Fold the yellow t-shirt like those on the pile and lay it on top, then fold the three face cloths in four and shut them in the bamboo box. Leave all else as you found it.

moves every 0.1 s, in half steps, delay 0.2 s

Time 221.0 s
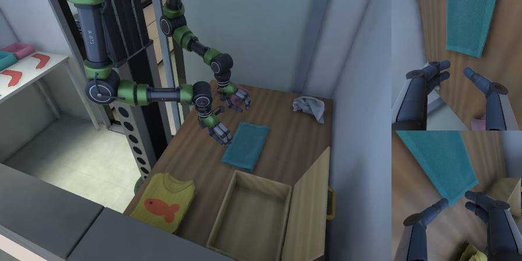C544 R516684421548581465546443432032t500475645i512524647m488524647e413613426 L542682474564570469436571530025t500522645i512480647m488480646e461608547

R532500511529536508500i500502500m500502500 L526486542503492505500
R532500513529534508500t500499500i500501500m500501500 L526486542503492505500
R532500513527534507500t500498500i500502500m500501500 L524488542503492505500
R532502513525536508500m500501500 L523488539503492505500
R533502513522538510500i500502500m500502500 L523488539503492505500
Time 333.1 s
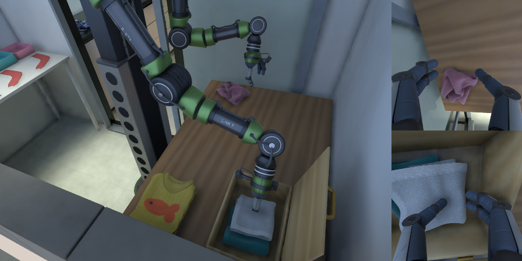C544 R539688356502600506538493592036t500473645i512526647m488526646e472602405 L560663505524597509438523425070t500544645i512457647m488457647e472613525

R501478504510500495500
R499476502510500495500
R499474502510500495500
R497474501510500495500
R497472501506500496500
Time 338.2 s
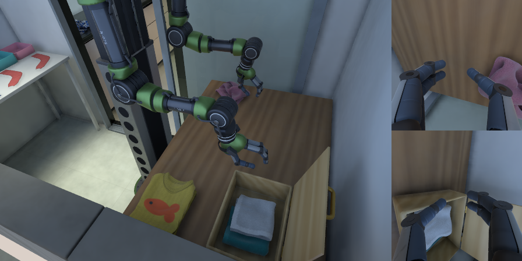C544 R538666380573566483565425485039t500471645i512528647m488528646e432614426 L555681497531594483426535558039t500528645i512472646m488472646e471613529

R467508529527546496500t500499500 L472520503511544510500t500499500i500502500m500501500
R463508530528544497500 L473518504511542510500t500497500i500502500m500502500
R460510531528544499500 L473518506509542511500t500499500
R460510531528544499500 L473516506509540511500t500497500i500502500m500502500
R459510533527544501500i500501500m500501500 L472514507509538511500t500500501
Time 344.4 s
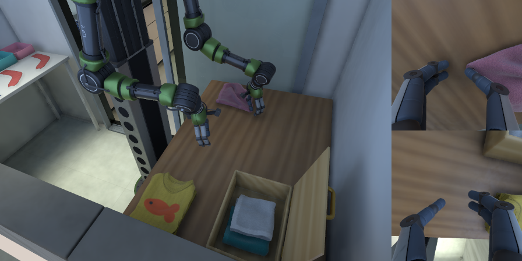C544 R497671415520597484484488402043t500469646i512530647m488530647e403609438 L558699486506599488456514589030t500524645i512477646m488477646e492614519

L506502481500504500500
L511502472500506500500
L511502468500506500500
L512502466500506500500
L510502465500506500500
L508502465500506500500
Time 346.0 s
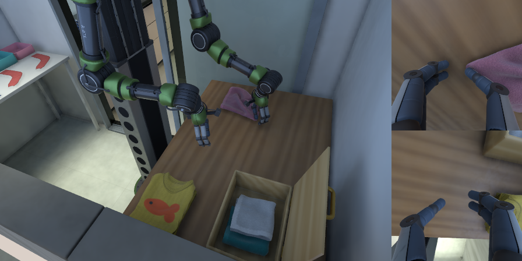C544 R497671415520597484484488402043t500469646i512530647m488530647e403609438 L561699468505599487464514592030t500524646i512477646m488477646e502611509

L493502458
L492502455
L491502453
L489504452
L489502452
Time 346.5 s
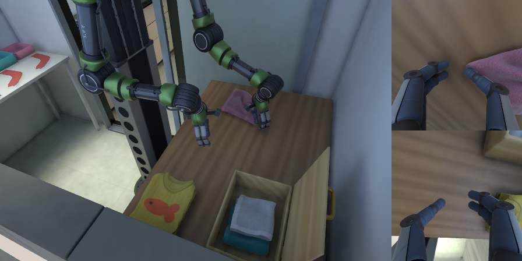C544 R497671415520597484484488402043t500469646i512530647m488530647e403609438 L560699459505599487464514592030t500524646i512477646m488477646e504610504

L487502451
L485502451
L486502449
L483504450
L482502447t500501499
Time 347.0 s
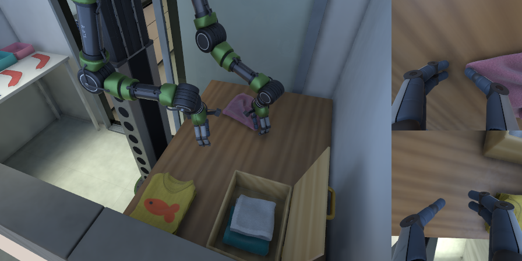C544 R497671415520597484484488402043t500469646i512530647m488530647e403609438 L557699450505599487464514592030t500524646i512477646m488477646e507608498

L480504447
L478502446t500501500
L479502449
L484500461
L491502478
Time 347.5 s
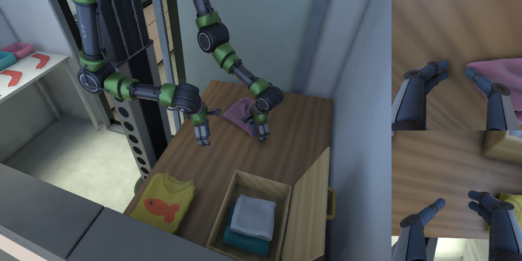C544 R497671415520597484484488402043t500469646i512530647m488530647e403609438 L554699440505599487464514592030t500525645i512477646m488477646e509605491

hold
Lt500499500
hold
hold
L500496500
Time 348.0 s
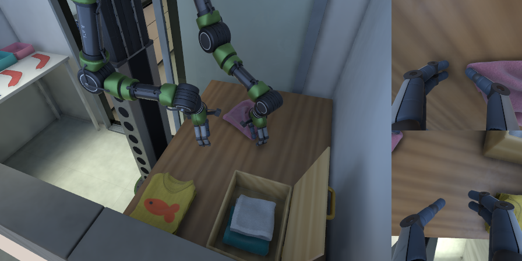C544 R497671415520597484484488402043t500469646i512530647m488530647e403609438 L552699436505599487464514592030t500524645i512477646m488477646e510604489

L502490501
L504484501
L504482501
L505484504
L505486504500502500500
L506490508500512500500
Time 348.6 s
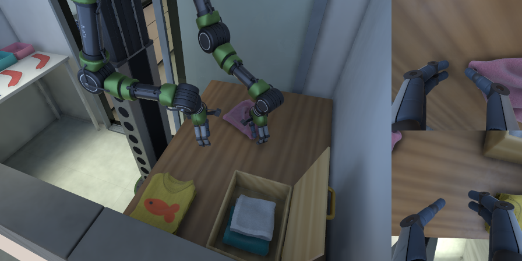C544 R497671415520597484484488402043t500469646i512530647m488530647e403609438 L553696436505599487464514592030t500524645i512477646m488477646e509604490

L505494510500524500500
L505496516500532500500
L508496520498538499500
L509496522498538499500
L511498523498540499500
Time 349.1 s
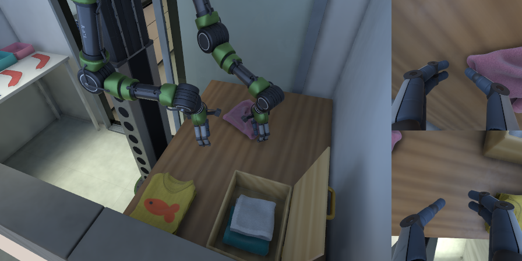C544 R497671415520597484484488402043t500469646i512530647m488530647e403609438 L554694438503599486477514596030t500524645i512477646m488477646e508606492

L509500522498540499500
L508502520498538499500
L503506516500528500500
L500514513
L499520510
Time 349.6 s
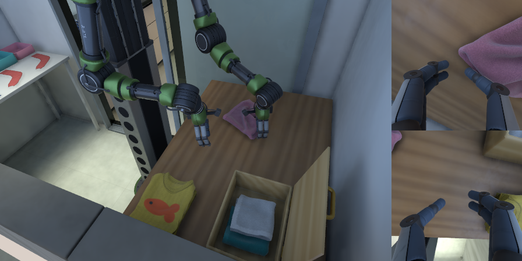C544 R497671415520597484484488402043t500469646i512530647m488530647e403609438 L556694442499599484502516599030t500524645i512477646m488477646e505608496

L497524509
L496520507
L496516505
L495512503
L497510503
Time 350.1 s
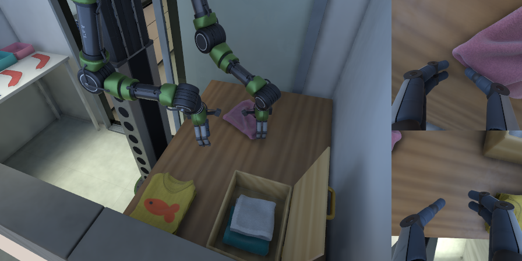C544 R497671415520597484484488402043t500469646i512530647m488530647e403609438 L556697443499599485505515599030t500524645i512477646m488477646e505608497

L497508501
L497508501
hold
hold
hold
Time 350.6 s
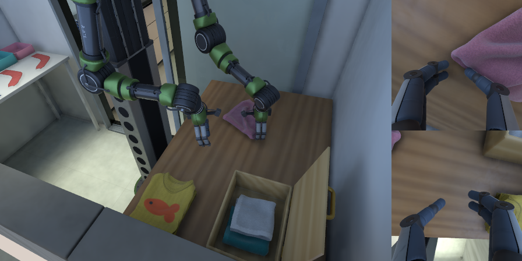C544 R497671415520597484484488402043t500469646i512530647m488530647e403609438 L555699444499599485505515599029t500524645i512477646m488477646e505607496

L500502500
L503502499
L506502496
L508502494t500501500
L509502492
L511502491t500501501
L515502488
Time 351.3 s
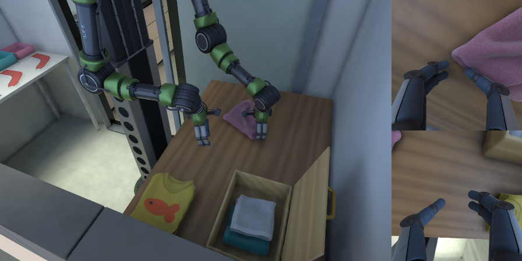C544 R497671415520597484484488402043t500469646i512530647m488530647e403609438 L556699443499599485505515599030t500524645i512477646m488477646e507607495

L517502487
L518504485
L520504484
L520502484498500499500
L515502488
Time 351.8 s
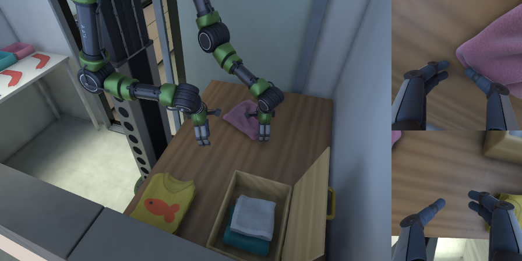C544 R497671415520597484484488402043t500469646i512530647m488530647e403609438 L559699440499599485505515599030t500525646i512477646m488477646e510605491

L509504492
hold
hold
Lt500499499
hold
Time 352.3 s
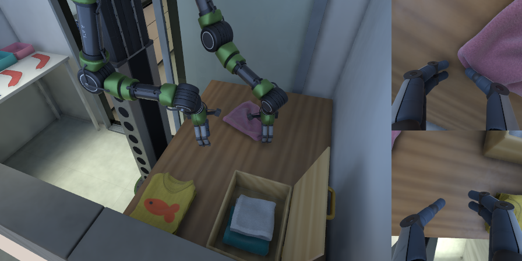C544 R497671415520597484484488402043t500469646i512530647m488530647e403609438 L561699439499599485504515599030t500524645i512477646m488477646e512603489

L500502500
R499502504498496499500 L501496498
R500504506497490501500 L503488499
R499506510496486501500 L503482499
R501506511496486501500t500501500i500499500m500499500 L502478501
R500506513496486501500 L500474500
R499506515496486501500 L499472504
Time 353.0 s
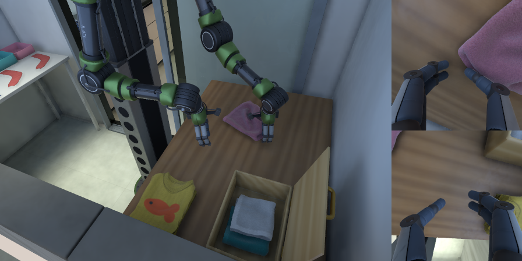C544 R497672415521597484489486402043t500469646i512530647m488530647e403609437 L562697438499599484505516599030t500524645i512477646m488477646e511604490

R501506517496484501500 L499466510498496499500
R501508517494484500500t500501500 L500460519495492496500
R501508517494484500500i500499500m500499500 L499454535493488496500
R502508520494484500500 L497448552493486496500
R502508520494482500500 L496446568493484496500
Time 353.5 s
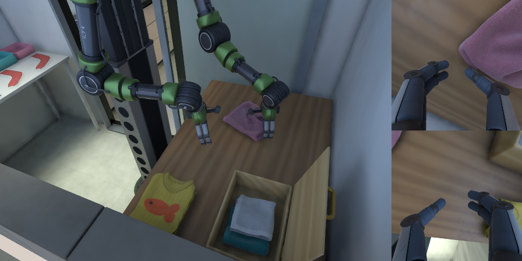C544 R497673418522596483499483402041t500471646i512529647m488529647e402609435 L562690440500599483502517599030t500524645i512477646m488477646e508607495

R503508522494480500500t500501500 L497448577493484496500
R503508522493478502500i500499500m500499500 L496458581493484496500
R502508524493478502500 L497468579492486497500
R504508525493478502500t500504499i500497499m500497499 L494482574494486498500
R504510527491476501500t500501500i500499500m500499500 L495490570496488499500
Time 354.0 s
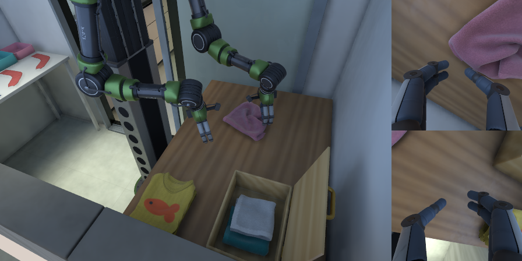C544 R498674422524595482511478403039t500472645i512528647m488528646e403610432 L562681452505598479493522597030t500524645i512477646m488477646e499612509

R505510529491476501500t500504499i500497499m500497499 L495498566498488499500
R504512531492476499500t500500501i500501500m500501500 L495500566499488502500
R506510532494476500500t500499500i500500501m500500501 L493502565499488502500
R506510534494476500500t500499501i500501501m500501501 L493502565499488502500
R507510534493476502500i500499500m500499500 L493504563500490500500
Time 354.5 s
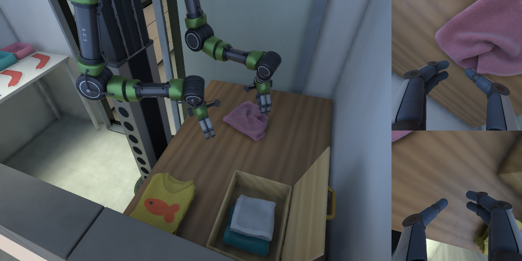C544 R499675427526594480526473407034t500474645i512526646m488526646e403610428 L561679466507597477485524596030t500524645i512477646m488477646e493613517

R507512536491478501500t500501500m500499500 L493504563502490501500
R509512537491478501500 L493504563502490501500
R508512539491478501500 L493504565499490502500
R510512539493476502500i500499500m500499500 L493504565499488502500
R511512542493476502500i500501500 L491506564499488502500
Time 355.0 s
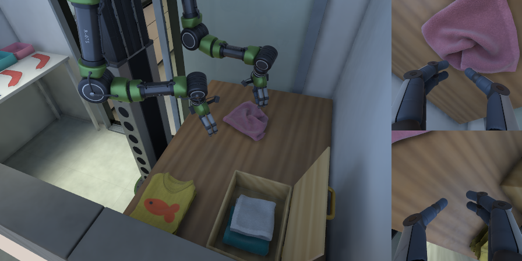C544 R501677434529593479540469414034t500474646i512526646m488526647e406611425 L560679478508597477478524595030t500524645i512477646m488477646e487614521

R511514542494476500500t500504499i500498499m500497499 L491506564499488502500
R512514544494476500500t500501500i500501500m500499500 L491508564499490502500
R512514546494476500500t500503500i500498500m500498500 L491508564500490500500
R513514549491476501500t500499501 L491510564500490500500
R511514548491476501500t500502500m500498500 L489512564502488501500
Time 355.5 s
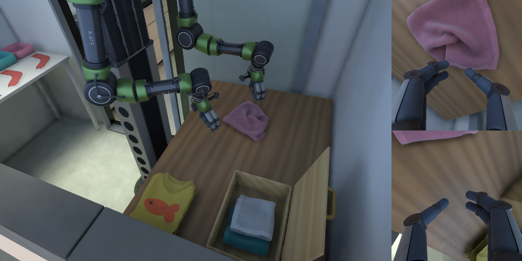C544 R503679442531593479553465423031t500476645i512525646m488524646e411612422 L559680490508597477471525592030t500524645i512477646m488477646e481614525

R512514551491476501500t500499500m500499500 L489512564501488503500
R514514551494476500500 L489512564501488503500
R514516551493476502500t500499500i500499500 L490512562499490502500
R516514554493478502500 L492510544500492500500
R516516554493478502500i500501500 L494508525
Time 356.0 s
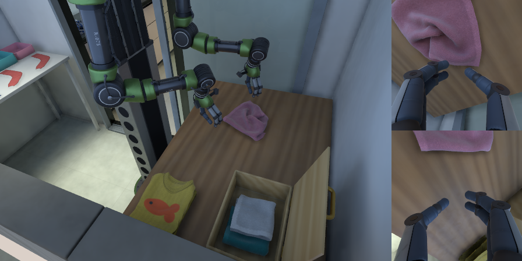C544 R505681450534592479564461433030t500476645i512524646m488522646e417613421 L557681501509597478465524590030t500524645i512477646m488477646e477614526

R515516556494478500500t500504499i500499500m500498500 L496504511
R515516556494478500500t500501500m500499500
R511512542494482500500t500503499i500498500m500498500
Rt500499500i500499500m500501500
hold
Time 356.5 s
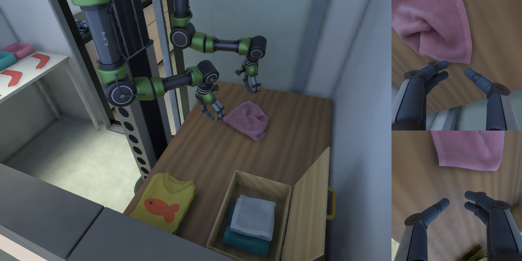C544 R509684461537591480574459446027t500478645i512522646m488521646e426614424 L556682507510597478461524589030t500524645i512477646m488477646e475614526

hold
hold
hold
L497512497504500501500t500499500i500501500m500501500
L495522496509498503500t500496499i500504499m500504499
L494530494513498506500t500499500i500501500m500501500
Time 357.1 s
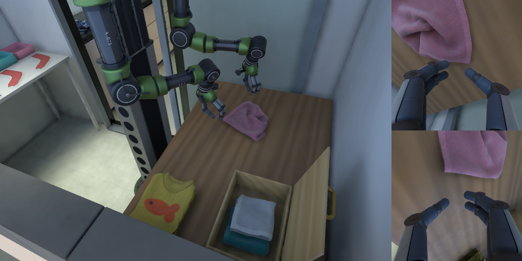C544 R509685463537591480575458450028t500477645i512522646m488522646e427614424 L556682507510597478461524589029t500524645i512477646m488477646e475614526

L494532494515498507500t500496499i500503499m500503499
L494532494515498507500t500501501i500499501m500499501
L496530494515498507500
L496530494515498507500i500499501m500499501
L495530496515498507500t500500501
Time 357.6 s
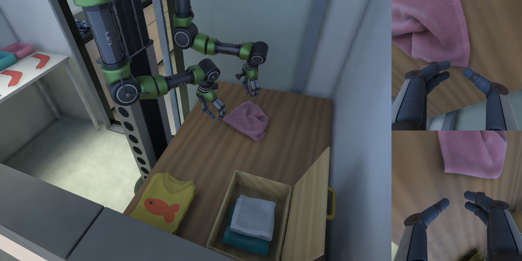C544 R509685463537591480575458450028t500477645i512522646m488522646e427614424 L555688506506599486459515590025t500521645i512479646m488479646e479614525

L497528497515498507500m500501500
L497526497515498505500
L497526497511498504500
L499526497
L499524497
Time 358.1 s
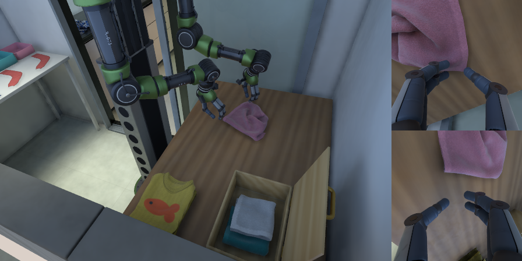C544 R509685463537591480575458450028t500477645i512522646m488522646e427614424 L554693506502600496458504591026t500522646i512479647m488479647e484614523

L498524499t500500499
L498522499
L500520500
L501520498
L501518498
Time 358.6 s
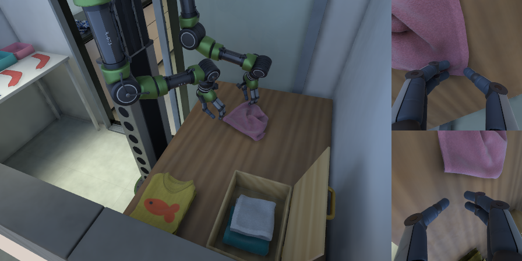C544 R509685463537591480575458450028t500477645i512522646m488522646e427614424 L554697505501600498457502590026t500522645i512479647m488479647e486614523

hold
hold
hold
hold
L498504499t500501501
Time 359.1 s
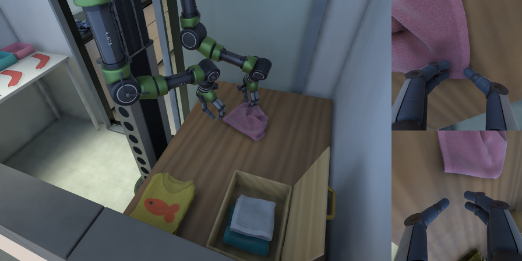C544 R509685463537591480575458450028t500477645i512522646m488522646e427614424 L554699505501600498457502590026t500522645i512479647m488479647e487614522

L500506500
Lt500497499i500504499m500503499
Lt500492497i500507498m500507498
Lt500491497i500508498m500508498
Li500505499
Lt500498500m500502500
L497502501t500499500i500502500m500501500
Lt500500501i500501501
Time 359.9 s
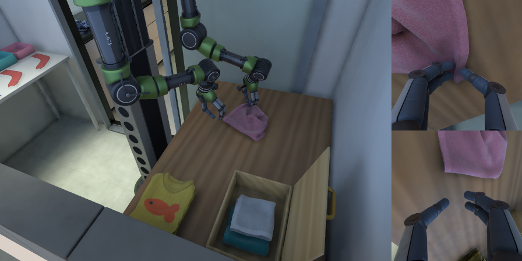C544 R509685463537591480575458450028t500477645i512522646m488522646e427614424 L555700505501600498457502590010t500514643i512486645m488487645e487614522

Lt500497500i500503500m500503500
hold
Lt500493498i500506498m500506499
hold
Lt500494497i500506498m500506498
Lt500496499i500504499m500504499
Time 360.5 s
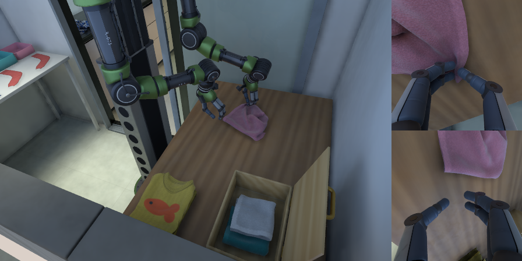C544 R509685463537591480575458450028t500477645i512522646m488522646e427614424 L554700505501600498457502590000t500508642i512491644m488491644e487614522

Lt500493497i500506498m500506498
Li500506498m500506498
L500504500t500488494i500510496m500510496
Li500510496m500510496
Lt500484492i500513494m500513494
Lt500484491i500514494m500514494
Lt500483491
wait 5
L500494500
L499486502
L501478503
L503476503
L503476503
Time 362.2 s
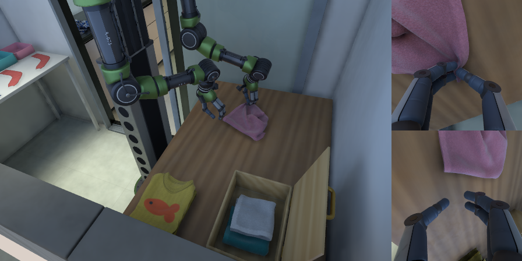C544 R509685463537591480575458450028t500477645i512522646m488522646e427614424 L555699505501600498457502590000t500507642i512493644m488493644e487614522

L505476504
L504478506499498497500
L506478506495496496500
L506480508494494494500
L506480508492494491500
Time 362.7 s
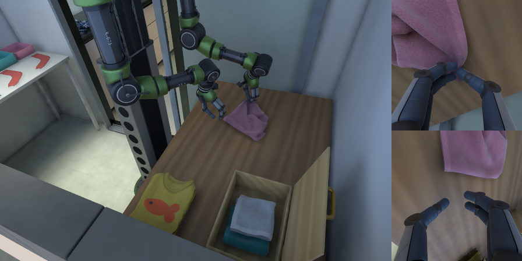C544 R509685463537591480575458450028t500477645i512522646m488522646e427614424 L555694506502600498457503590000t500507642i512493644m488493644e485614523

L507480511492494491500
L509480511492494491500
L511480512492494491500
L511482512492492491500
L512482515492492491500
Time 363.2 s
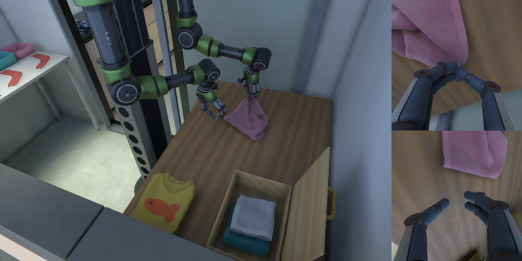C544 R509685463537591480575458450028t500477645i512522646m488522646e427614424 L557690508507599493454510588000t500507642i512493644m488493644e482614524

L512482515494492492500
L513484517494494492500
L516484516494494492500
L517486518492494491500
L517486518492494491500
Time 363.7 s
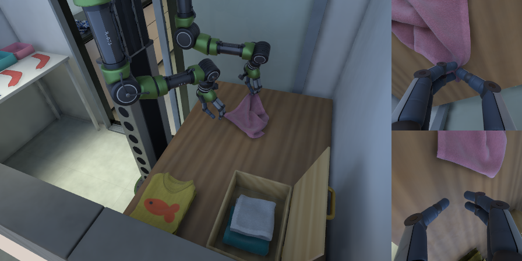C544 R509685463537591480575458450028t500477645i512522646m488522646e427614424 L560686510513599489450516585000t500507642i512493644m488493644e479614525

L516486520492494491500
L516488520494494492500
L512492515496494494500
L508496509m500514493
L503498503
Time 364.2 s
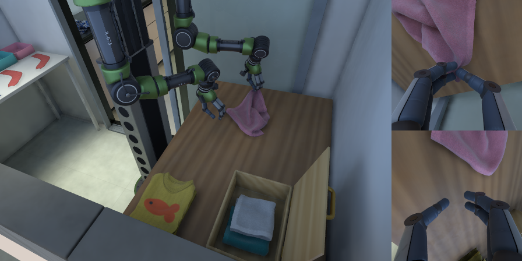C544 R509685463537591480575458450028t500477645i512522646m488522646e427614424 L563683514519597485448523582000t500507642i512493644m488493644e478614525

hold
hold
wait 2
R509504516505506504500
R519506530508512509500
R530508544511516512500
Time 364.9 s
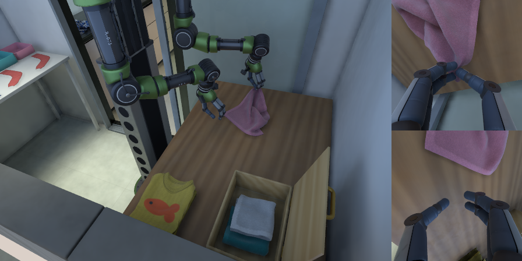C544 R509685463537591480575458450028t500477645i512522646m488522646e428614425 L564683515520597484447524581000t500507642i512493644m488493644e478614524

R533512547512516515500i500501500
R533512547512516515500t500503500i500498500m500498500
R531512546514518515500t500499500i500501500m500501500
R530512542514518515500t500502500i500498500m500498500
R529514539514518515500t500499500i500500501m500500501
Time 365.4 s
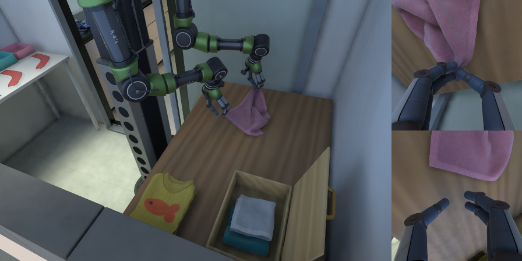C544 R515686471528595483573468440026t500478645i512521646m488522646e438614430 L564683515520597484447524581000t500507642i512493644m488493644e478614524

R526514536512518515500
R525516534512518515500
R521516532512518515500
R519516530512518515500m500499499
R519516525512518515500
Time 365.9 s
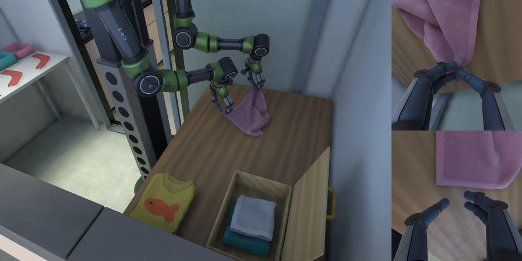C544 R520689479516598488568480429027t500478645i512521647m488522647e449612435 L564683515520597484447524581000t500507642i512493644m488493644e478614524

R516516520512518515500
R515516518514518515500
R512518515512516515500
R509518511509512511500
R508520509
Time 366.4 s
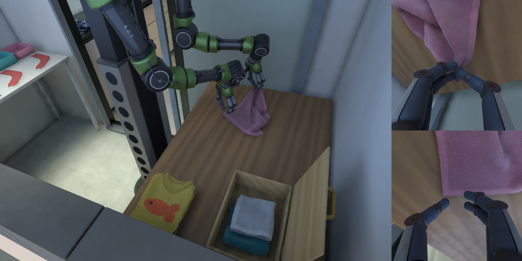C544 R523692483506600494561492421026t500477645i512521647m488521646e455610438 L564683515520597484447524581000t500507642i512493644m488493644e478614524

R506520506
R504522508
R504522506
R503522505
R501524503
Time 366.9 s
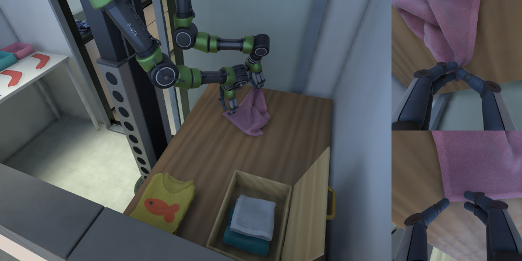C544 R525695485501600498557498418026t500477645i512521647m488521646e461608440 L564683515520597484447524581000t500507642i512493644m488493644e478614524

R501522503
R501518503
hold
hold
hold
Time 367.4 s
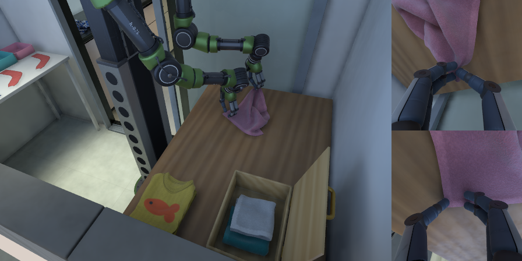C544 R525699486501600498557498418026t500477645i512521647m488521646e463607441 L564683515520597484447524581000t500507642i512493644m488493644e478614524

Rt500500501
hold
Rt500502500i500498499m500499500
Rt500504499i500495499m500497500
Rt500508497i500492498m500493498
Rt500509497i500491498m500492498
Rt500508497i500493498m500493498
Rt500505499i500495499
